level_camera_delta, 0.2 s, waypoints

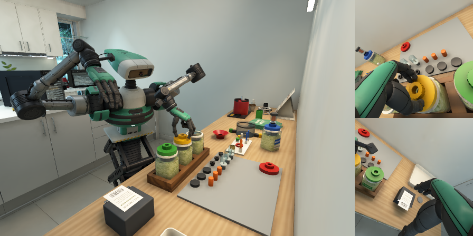R -259 125 672, -1 100 -1, 80 0 -60, 96, tips 15 -12 123, 21 106 124, 4 106 125, -13 107 122, -28 104 102. L 23 316 817, 0 100 -2, -97 1 23, 48, tips 15 -16 124, 23 -78 126, 6 -78 125, -10 -40 66, -22 -39 59. Base. Camera 491, 0 27 96, 100 1 0

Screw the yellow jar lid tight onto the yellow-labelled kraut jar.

R501499501 L500501500501484500491t500494499i500507500m500506500r501500500l500500500 B500500500
